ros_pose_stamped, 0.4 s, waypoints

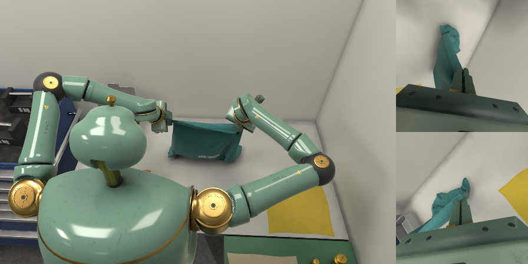R 505 -324 273, 43 0 -90, -41 -89 -19, 2. L 511 -43 269, 54 -23 -81, 84 14 52, 3. Base. Camera -321 -246 1131, 67 7 -74, 10 -100 -1
right_pose: {position: {x: 0.5047, y: -0.3241, z: 0.2735}, orientation: {x: -0.948, y: 0.226, z: -0.217, w: 0.050}}
right_gripper: {position: 0.0021}
left_pose: {position: {x: 0.5112, y: -0.0427, z: 0.2694}, orientation: {x: 0.646, y: 0.698, z: 0.107, w: 0.290}}
left_gripper: {position: 0.0033}
base: {forward: 0.0000, left: 0.0000, turn_left: 0.000}

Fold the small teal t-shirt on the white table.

right_pose: {position: {x: 0.4549, y: -0.3261, z: 0.2278}, orientation: {x: -0.968, y: 0.186, z: -0.168, w: 0.032}}
right_gripper: {position: 0.0000}
left_pose: {position: {x: 0.4597, y: -0.0446, z: 0.2240}, orientation: {x: 0.648, y: 0.707, z: 0.085, w: 0.269}}
left_gripper: {position: 0.0049}
base: {forward: 0.0001, left: -0.0001, turn_left: 0.000}
